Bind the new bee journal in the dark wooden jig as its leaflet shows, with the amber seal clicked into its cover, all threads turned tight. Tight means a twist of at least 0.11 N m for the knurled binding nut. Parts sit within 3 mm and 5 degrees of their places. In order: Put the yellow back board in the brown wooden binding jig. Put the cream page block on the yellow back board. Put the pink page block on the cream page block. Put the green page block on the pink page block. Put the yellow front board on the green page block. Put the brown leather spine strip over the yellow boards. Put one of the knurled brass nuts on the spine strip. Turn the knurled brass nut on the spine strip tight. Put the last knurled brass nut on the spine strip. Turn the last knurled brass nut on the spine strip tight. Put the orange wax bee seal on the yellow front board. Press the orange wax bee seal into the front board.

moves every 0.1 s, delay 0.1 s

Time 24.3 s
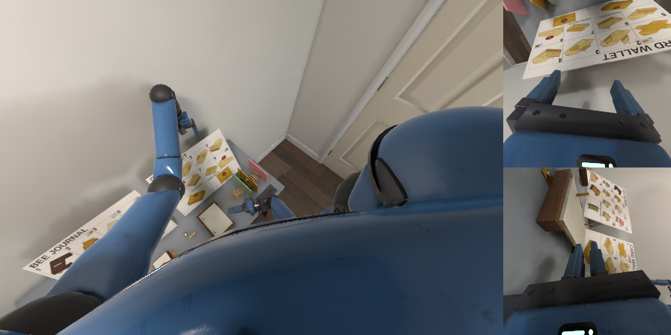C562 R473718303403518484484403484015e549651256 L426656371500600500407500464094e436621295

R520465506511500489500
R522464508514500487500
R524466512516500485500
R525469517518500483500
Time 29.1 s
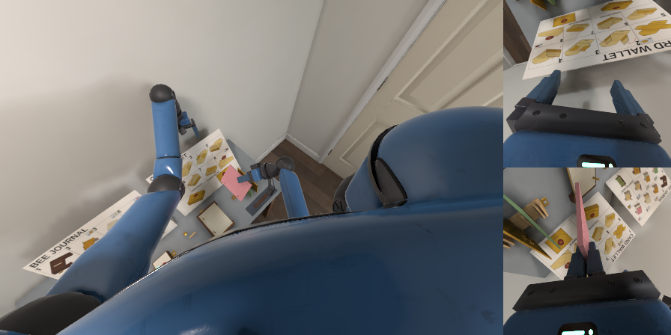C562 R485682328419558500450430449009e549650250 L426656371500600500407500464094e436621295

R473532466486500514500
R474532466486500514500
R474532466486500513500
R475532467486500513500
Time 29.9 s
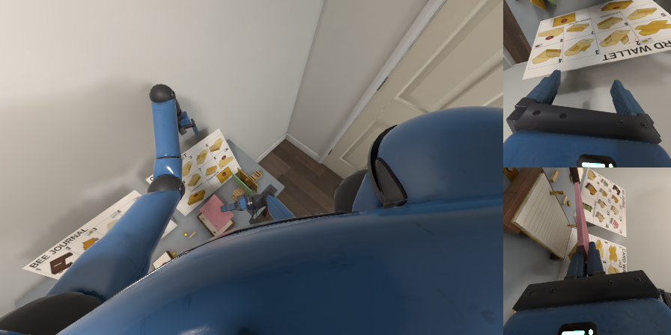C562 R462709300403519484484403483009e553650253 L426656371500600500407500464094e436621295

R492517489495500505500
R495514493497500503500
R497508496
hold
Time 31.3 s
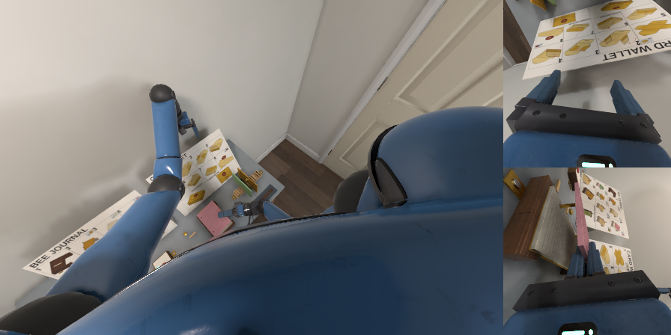C562 R458717296402511483490401490009e548651263 L426656371500600500407500464094e436621295

R500504501
R500505501500500500500
R500507500
R500509499501500499500
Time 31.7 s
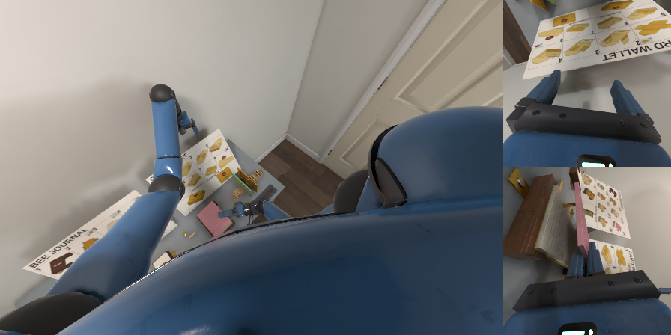C562 R458720296402511483490401490009e546651265 L426656371500600500407500464094e436621295

R500510500
R500508500501500499500
hold
hold
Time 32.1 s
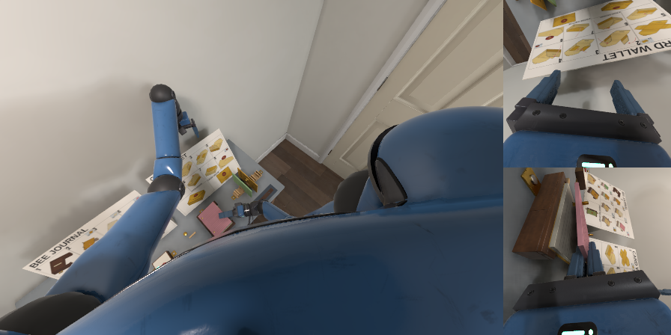C562 R458723296402513483489401489009e544651268 L426656371500600500407500464094e436621295

R500500499
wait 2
R500500500500500500510
R500500500500500500506
hold
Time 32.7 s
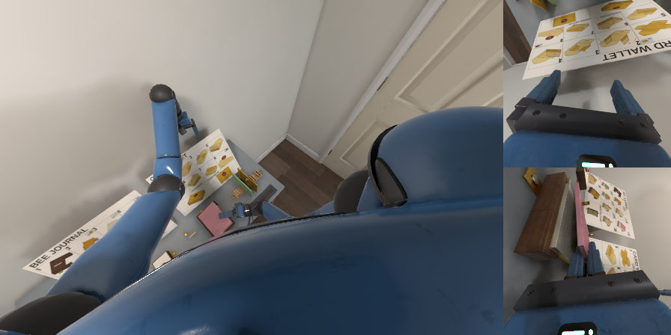C562 R458724296402513483489401489009e544651268 L426656371500600500407500464094e436621295

R500499500
R501499501
R507500504
R514500507
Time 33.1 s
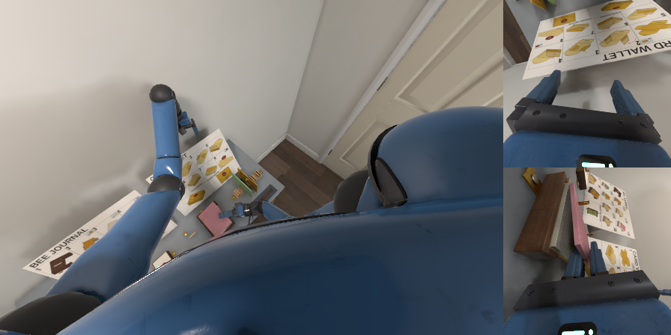C562 R460723297402513483489401489015e544651268 L426656371500600500407500464094e436621295

R517499508
R517498509
R516494509501500499500
R515489508503500497509
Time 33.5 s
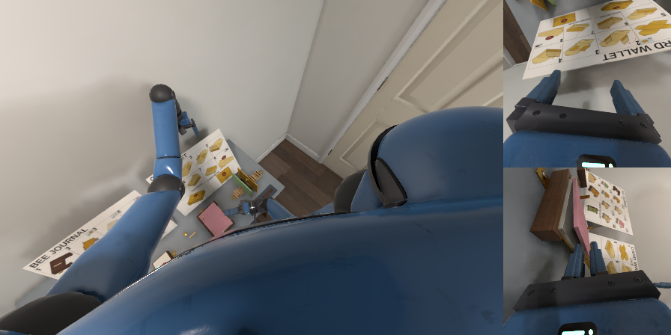C562 R467722301402514483488401488015e545651266 L426656371500600500407500464094e436621295

R512481506506500494500
R509475505509500491500
R507472505513500487500
R506472507517500484500
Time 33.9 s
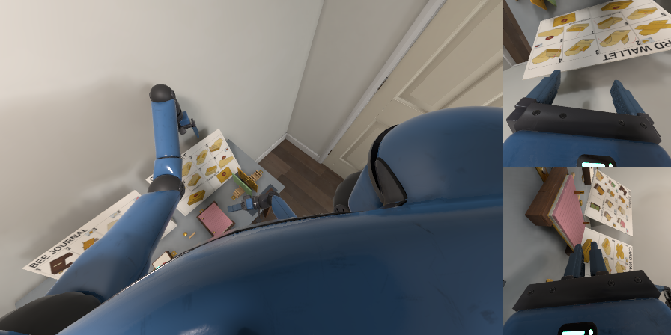C562 R472712304406530486474407475024e552650250 L426656371500600500407500464094e436621295

R506476512521500481500
R508480518522500479500
R511485525523500479500
R514490530523500479500
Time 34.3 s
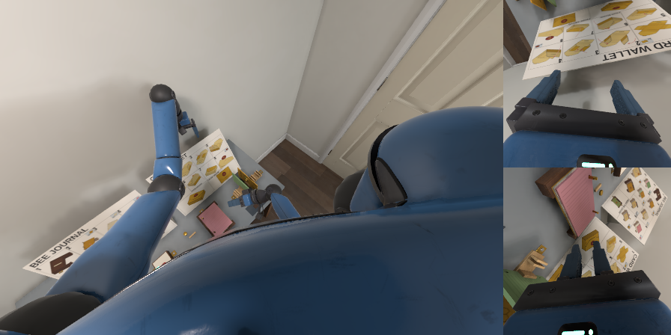C562 R475704310418557498451428451024e557648243 L426656371500600500407500464094e436621295

R517493535522500479500
R518496537522500478500
R517498536521500479500
R516499532519500482500
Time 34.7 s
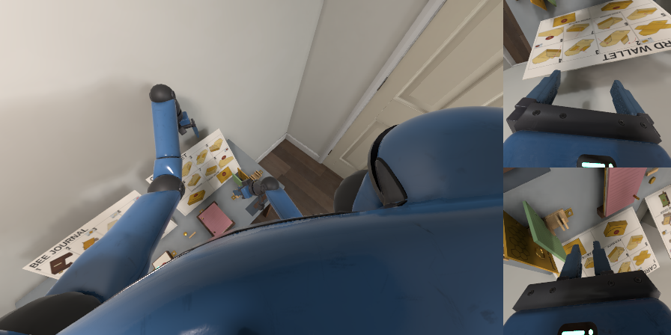C562 R483701327443579524432472432024e558648245 L426656371500600500407500464094e436621295

R514502526515500485500
R510504521512500488500
R507506514508500492500
R504507508505500495500
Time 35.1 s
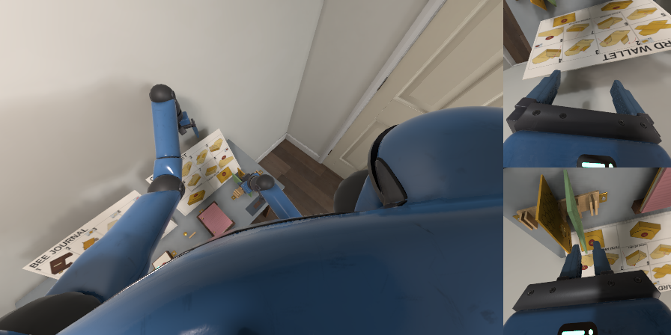C562 R488702336458582539430498429024e558649247 L426656371500600500407500464094e436621295

R502505503
hold
hold
R501509500
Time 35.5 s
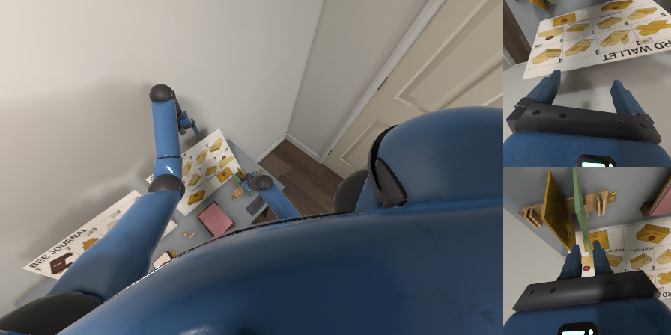C562 R489704337460582540430500429024e558649248 L426656371500600500407500464094e436621295

R502519501
R502521501
R502518500500501500500
R502515500
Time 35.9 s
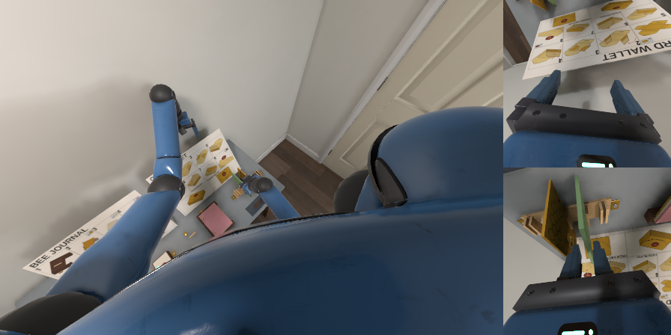C562 R489711337460582540430500429024e557649248 L426656371500600500407500464094e436621295

R501511500500500500476
R500506500
hold
hold
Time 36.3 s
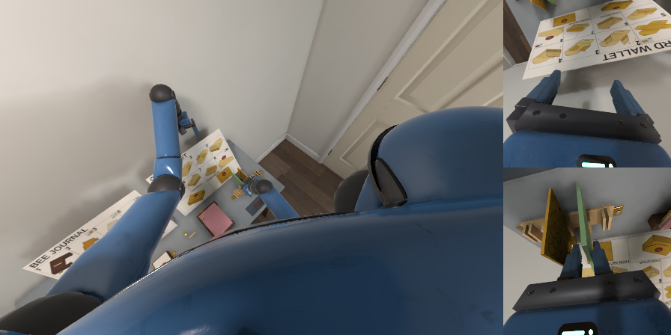C562 R490715337460582541429500429010e557649249 L426656371500600500407500464094e436621295

hold
hold
R501497500
R500484500
R500470499
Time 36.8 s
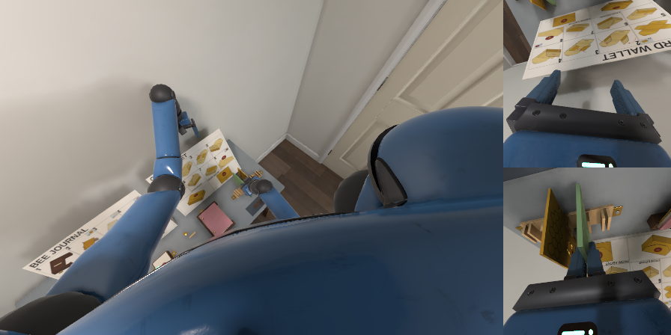C562 R490715337460582540430500429009e557649249 L426656371500600500407500464094e436621295

R497469495498500502500
R492476489494500506500
R485488480489500512500
R480497473485500516500
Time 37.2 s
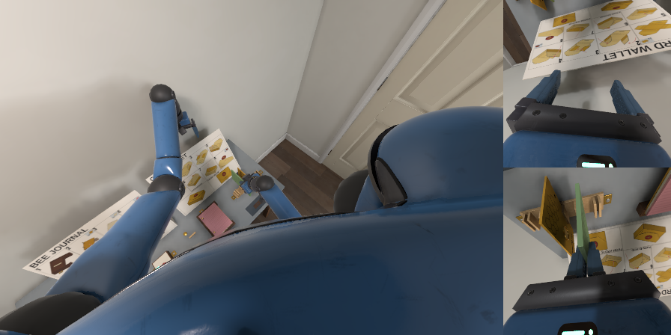C562 R487702334454582535430491430009e558648247 L426656371500600500407500464094e436621295

R477501468482500518500
R475503466480500519500
R474504465480500520500
R475503465480500521500
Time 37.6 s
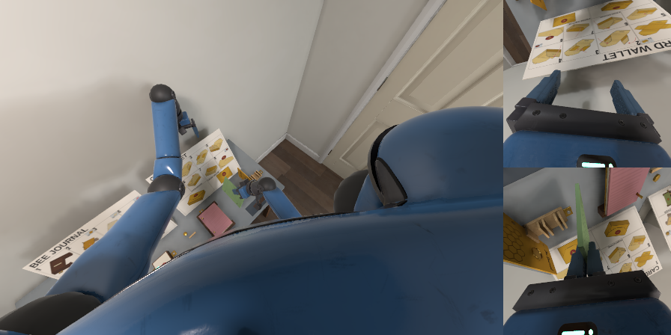C562 R478703322436575517435459436009e559648245 L426656371500600500407500464094e436621295

R476503465479500521500
R476503467479499520500
R478506470480499520500
R481509474480500520500
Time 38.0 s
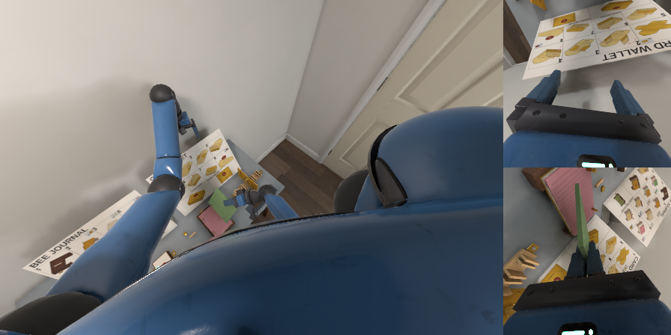C562 R467705307416553496454424454009e559648246 L426656371500600500407500464094e436621295

R486511480481500519500
R490514485484500516500
R493516490487500513500
R496516494490500510500
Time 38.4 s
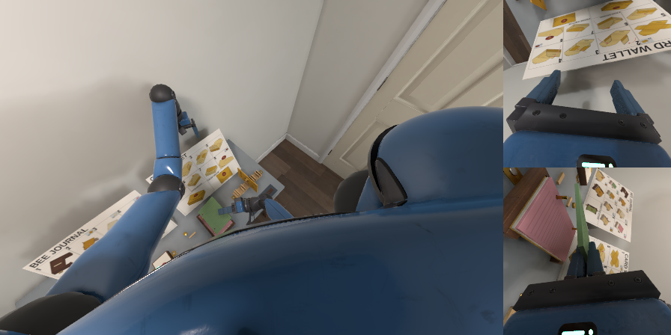C562 R459710297404522485481404481009e553650255 L426656371500600500407500464094e436621295

R499515498493500507500
R500513500496500504500
R500507500498500501500
R500503500
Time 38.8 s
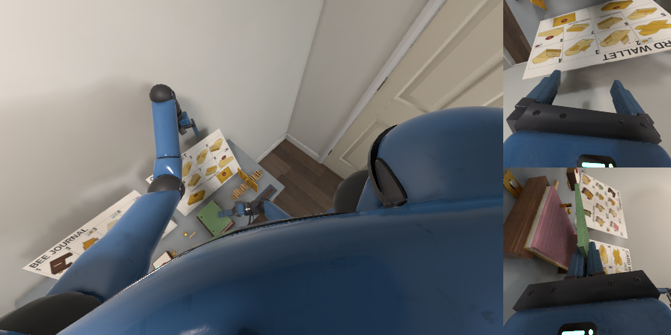C562 R459716296402511483490401490009e548651262 L426656371500600500407500464094e436621295

hold
hold
hold
hold
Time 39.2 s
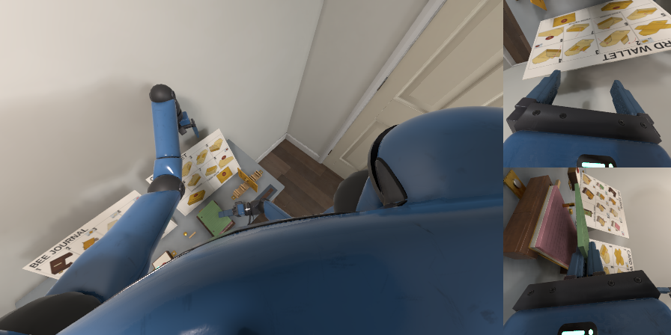C562 R459717296402512483490401490009e548651262 L426656371500600500407500464094e436621295

hold
R500500499
R500500499500500501500
R499500499
R499500499
R499502499
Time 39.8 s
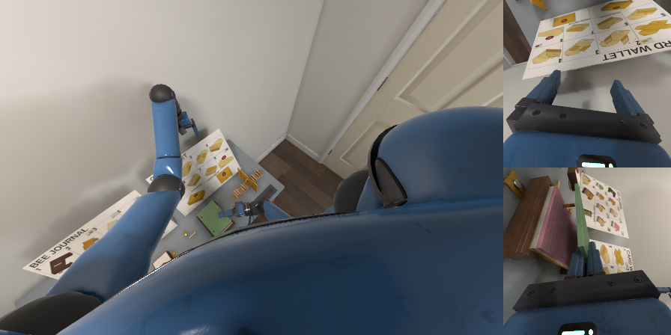C562 R459717296402511483491401490009e548651262 L426656371500600500407500464094e436621295

hold
R500503500
R500505500
R500507500
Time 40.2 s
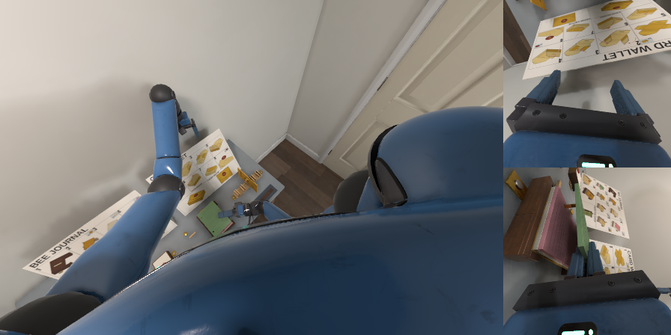C562 R458719296402511483491401490009e547651264 L426656371500600500407500464094e436621295

R500508499501500499500
R500505500
R500502500
hold
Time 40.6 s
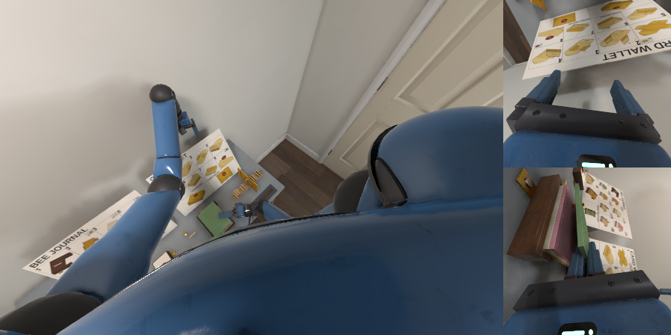C562 R458721296402512483490401489009e546651266 L426656371500600500407500464094e436621295

hold
R500500500
hold
hold
hold
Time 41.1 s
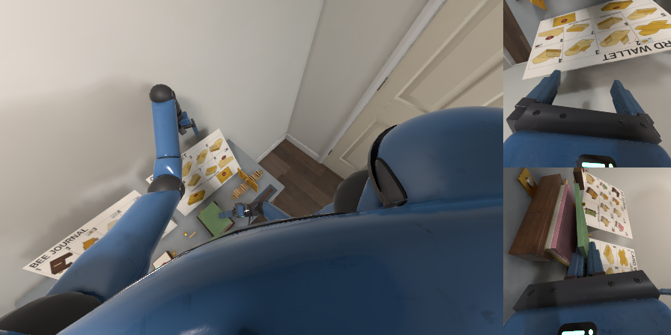C562 R458722296402512483490401489009e545651266 L426656371500600500407500464094e436621295

R500500499500500500510
R500500499500500500506
hold
R500499500
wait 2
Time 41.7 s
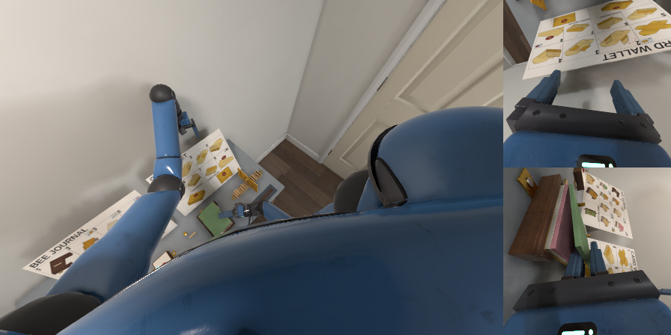C562 R458722296402512483490401489015e545651266 L426656371500600500407500464094e436621295

R504500502
R511500506
R516500508
R517499509
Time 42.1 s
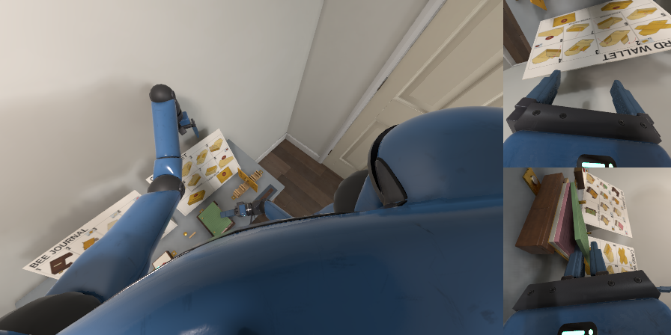C562 R462722297402512483490401489015e546651266 L426656371500600500407500464094e436621295

R517496510501500499500
R517492511502500498500
R516488512504500496509
R515482515507500492500
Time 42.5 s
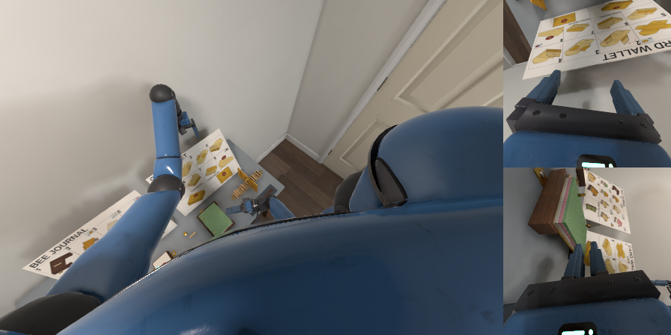C562 R470718303403516484486402486015e547651260 L426656371500600500407500464094e436621295

R515479518512500488500
R515480521516500485500
R515482525519500482500
R516484529521500480500
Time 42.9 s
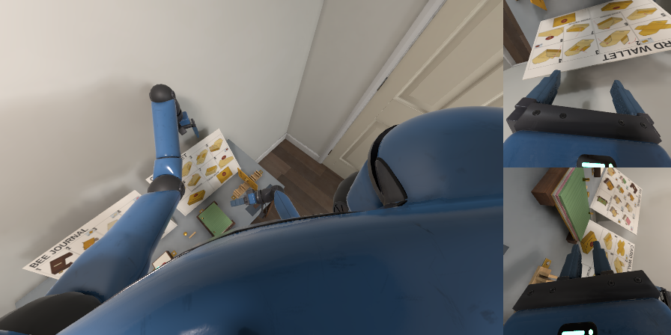C562 R477710312410541490464414464024e550650249 L426656371500600500407500464094e436621295

R517485531523500478500
R518487532523500478500
R519488533522500478500
R519489534522500478500
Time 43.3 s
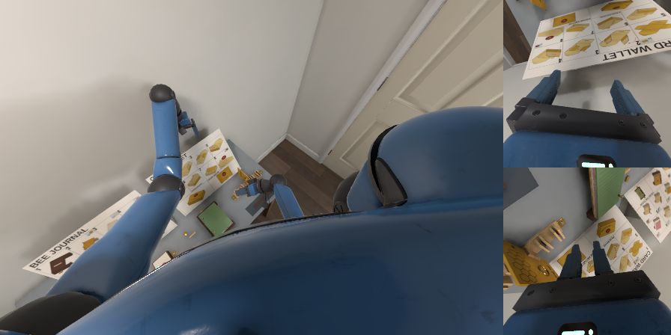C562 R486704326429570509440447440024e552649246 L426656371500600500407500464094e436621295

R519491533522500479500
R517494530520500482500
R515497526517500484500
R512500521513500487500
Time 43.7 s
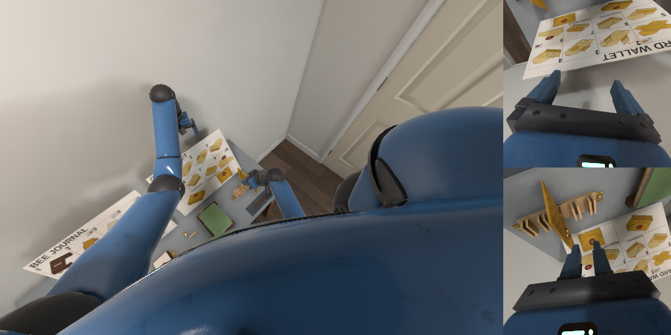C562 R494701340451581532430486430024e553649247 L426656371500600500407500464094e436621295

R508503515509500491500
R505506509506500494500
R503505504504500497500
R501502501
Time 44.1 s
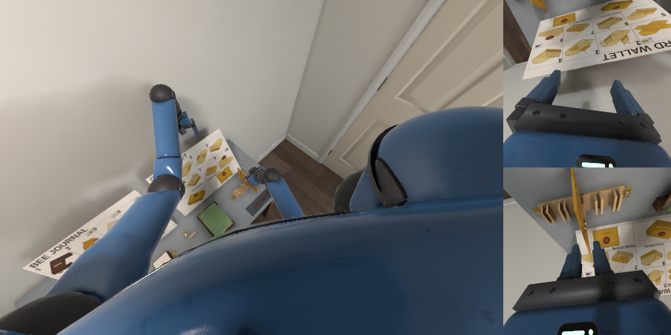C562 R496702344459582540430499429024e553649248 L426656371500600500407500464094e436621295

hold
R500500500
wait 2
R500509500500500499500
R500518499
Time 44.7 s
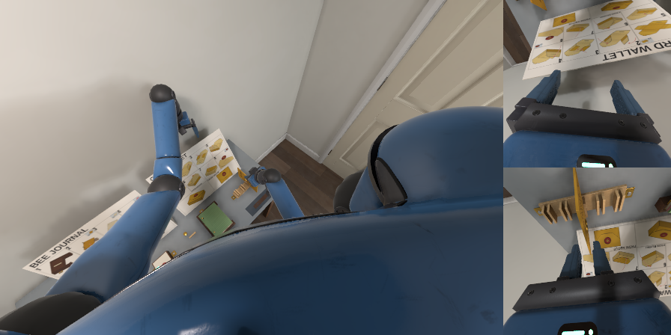C562 R497703345459582541430500429024e554649248 L426656371500600500407500464094e436621295

R500520499
R501518500499501500500
R501515500
R500511499500500500476
